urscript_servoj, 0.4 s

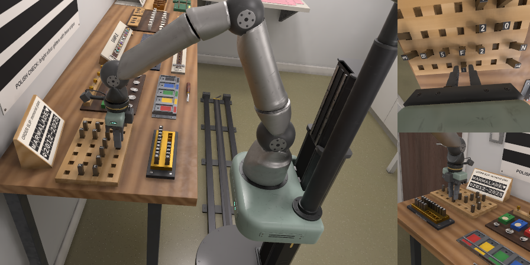R joints 4 21 6 107 -2 53 3, 516 6 49, 0 0 -100, 0 -100 0, 23. Torso joints 418. Base. Camera 351 772 687, -8 -79 -60, -99 1 11
servoj([0.0736, 0.3582, 0.1023, 1.8673, -0.0405, 0.9221, 0.0450])
rq_move(202)
set_torso([0.418])
set_base([0.000, 0.000, 0.0000])

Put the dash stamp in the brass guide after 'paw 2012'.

servoj([0.0731, 0.3646, 0.1017, 1.8739, -0.0417, 0.9079, 0.0455])
